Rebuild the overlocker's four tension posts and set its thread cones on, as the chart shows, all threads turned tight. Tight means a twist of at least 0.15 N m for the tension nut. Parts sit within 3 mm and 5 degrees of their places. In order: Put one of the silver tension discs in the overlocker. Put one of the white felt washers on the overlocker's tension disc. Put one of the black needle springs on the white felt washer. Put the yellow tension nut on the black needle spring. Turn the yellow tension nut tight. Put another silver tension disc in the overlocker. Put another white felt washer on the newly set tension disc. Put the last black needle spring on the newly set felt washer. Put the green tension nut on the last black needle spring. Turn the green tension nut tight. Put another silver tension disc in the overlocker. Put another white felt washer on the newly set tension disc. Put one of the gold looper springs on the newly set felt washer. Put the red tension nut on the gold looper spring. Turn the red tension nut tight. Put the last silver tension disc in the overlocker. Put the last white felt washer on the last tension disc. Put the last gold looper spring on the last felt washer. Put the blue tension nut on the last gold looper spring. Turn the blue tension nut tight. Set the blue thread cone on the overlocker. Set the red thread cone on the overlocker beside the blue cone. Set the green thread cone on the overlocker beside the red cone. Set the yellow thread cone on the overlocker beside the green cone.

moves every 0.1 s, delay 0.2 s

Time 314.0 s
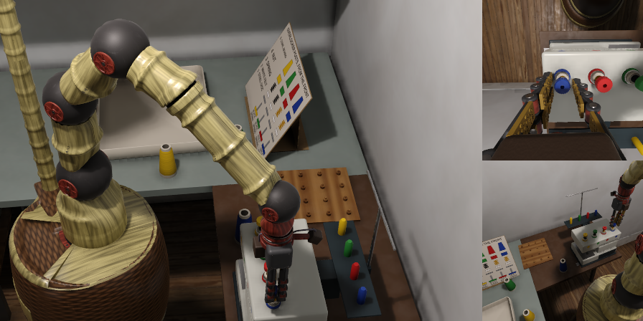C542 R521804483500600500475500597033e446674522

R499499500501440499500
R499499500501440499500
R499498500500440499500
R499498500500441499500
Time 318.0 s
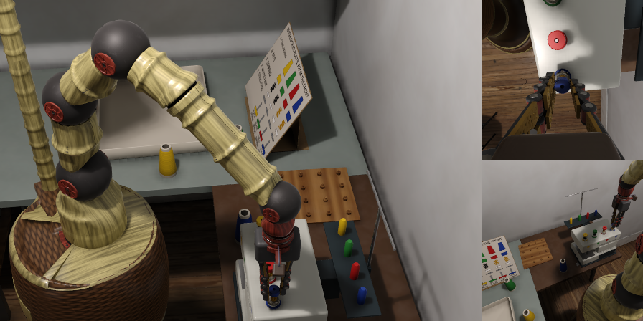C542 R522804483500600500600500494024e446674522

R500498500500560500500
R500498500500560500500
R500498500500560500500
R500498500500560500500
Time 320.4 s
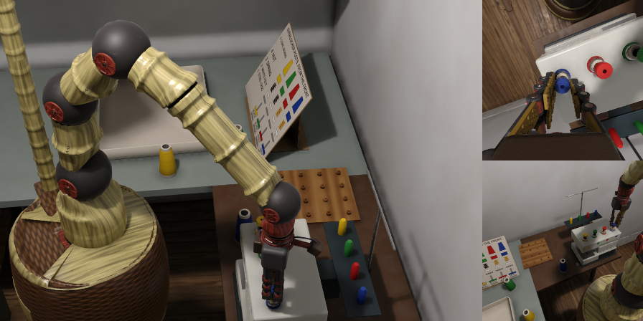C542 R522804483500600500524500597024e446675522

R498498500500500500510
R498498500500500500508
hold
hold
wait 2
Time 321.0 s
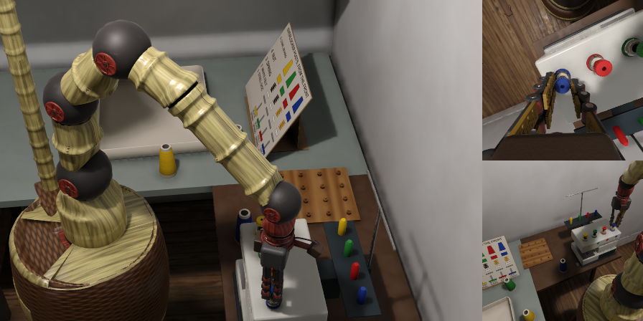C542 R522804483500600500526500596027e446675522

R499499501500487499500
R499499501500465499500
R498498500500448499500
R498498500500442500500
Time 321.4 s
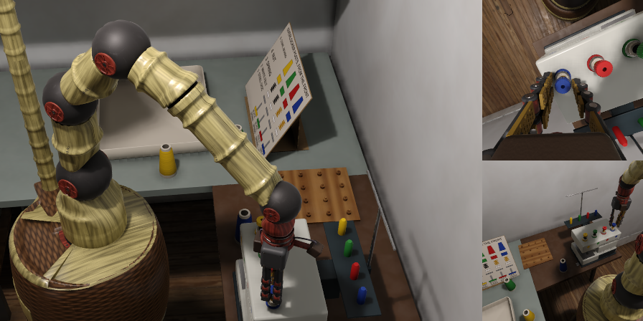C542 R522804483500600500521500598033e446674522

R498498500501441500500
R499498500501440500500
R499498500501440499500
R499498500500440499500
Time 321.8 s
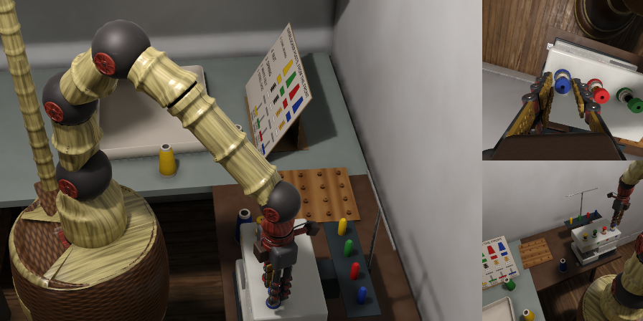C542 R522804483500600500447500585033e446675522

R498499500500441499500
R499498500500441499500
R499499500501441499500
R499498500500440499500
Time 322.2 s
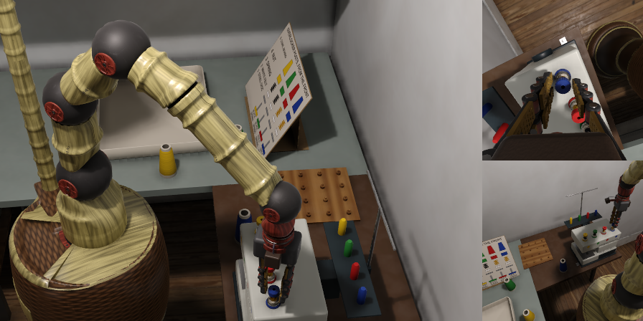C542 R522804482500600500402500518033e446675522

R499498500500440500500
R499498501500440500500
R499498501500441500500
R499499501501441499500
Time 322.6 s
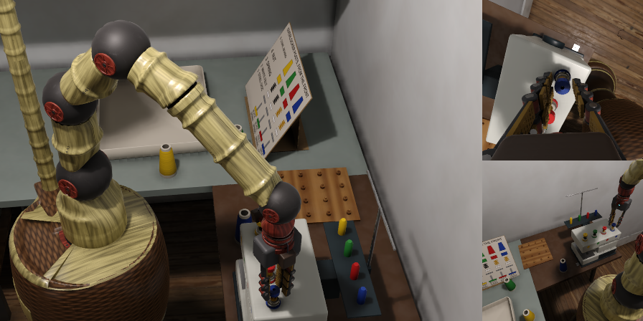C542 R522804482500600500421500439033e446675522

R499498501501441499500
R499498501500440499500
R499498501500440499500
R498499501500440499500
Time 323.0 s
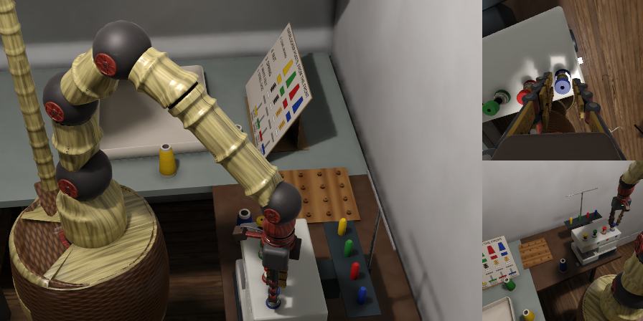C542 R522804483500600501492501400033e446675522

R498499501500441499500
R498498501500441499500
R499498501500441500500
R499498501500440500500
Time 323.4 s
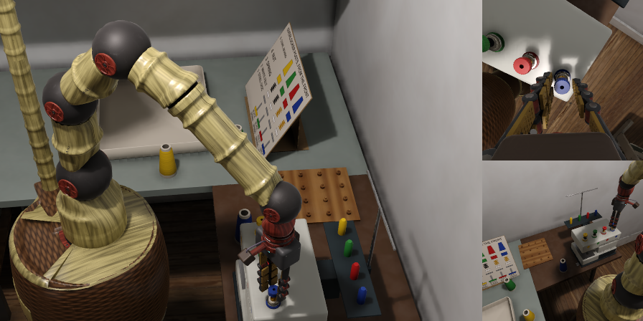C542 R522804483500600500569500427033e446675522

R498499501500440499500
R498498500501440499500
R497498500501441499500
R498498500500441499500
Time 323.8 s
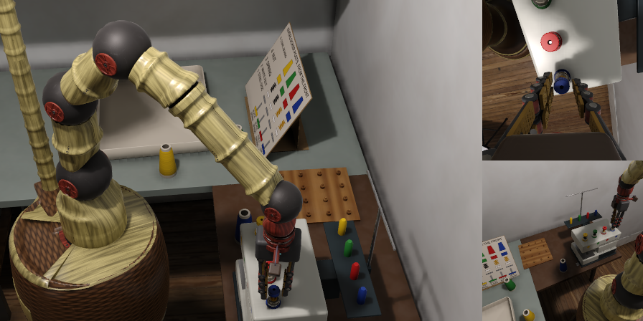C542 R522804483500600500600500502033e446675522

R498499501500453499500
R499498501500475500500
hold
hold
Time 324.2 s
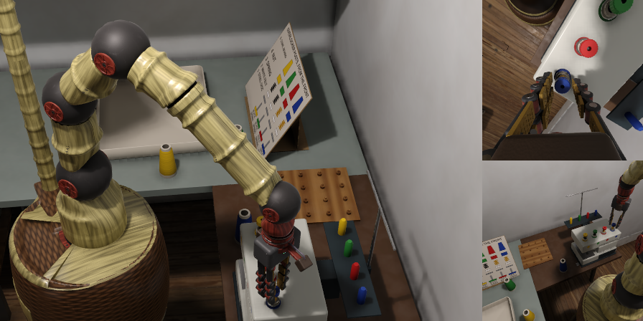C542 R522804483500600500570500572033e446675522

R498498500500500500489
hold
hold
hold
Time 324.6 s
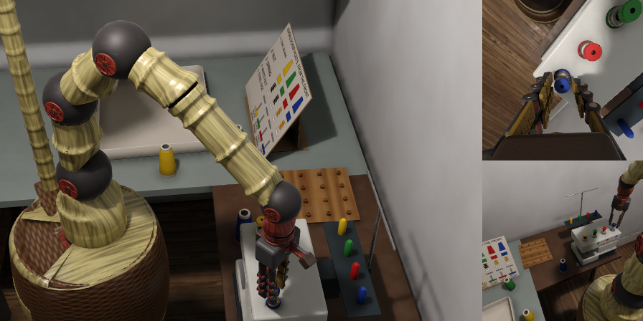C542 R522804483500600500565500576033e446675522

R499499501
hold
hold
hold
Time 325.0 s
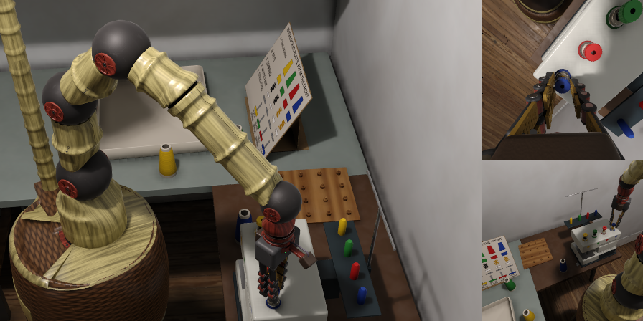C542 R522804483500600500565500576025e446675522

R499499501500513500500
R499499501500535500500
R499499501499552500500
R499499501499559500500
R499499501500560500500
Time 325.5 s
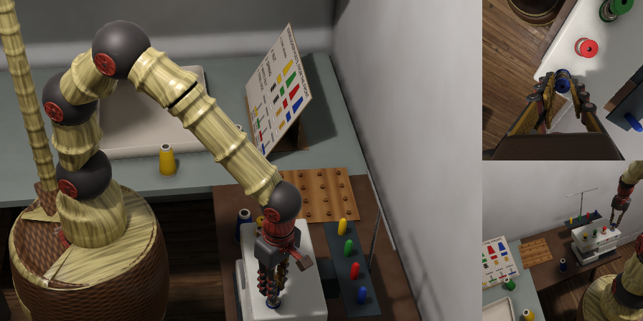C542 R522804483500600500579500561024e446675522

R500499500500560500500
R500499500500559501500
R500499500500559501500
R500499500500560500500
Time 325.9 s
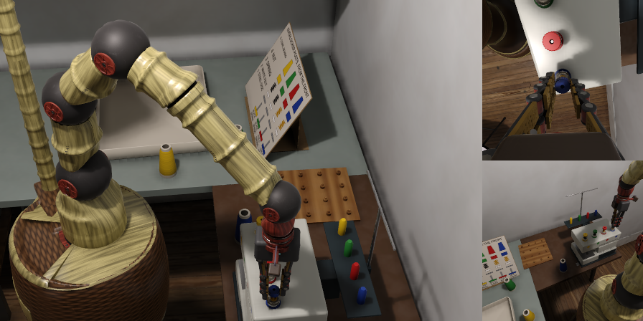C542 R522804483500600500599500483024e446675522

R500499500500560500500
R500499500499560500500
R500499500499560500500
R500499500499560500500
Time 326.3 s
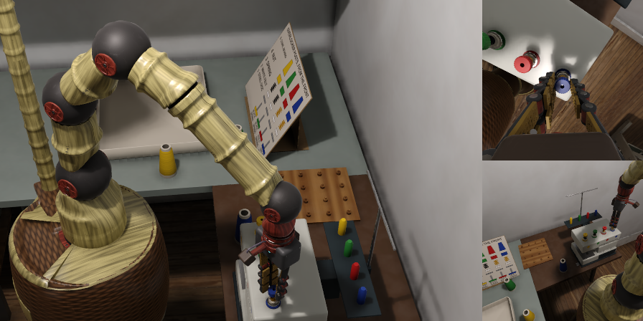C542 R522804483500600500554501416024e447675522

R499498500500559499500
R499498500500559499500
R499498500500560500500
R499498500500560500500
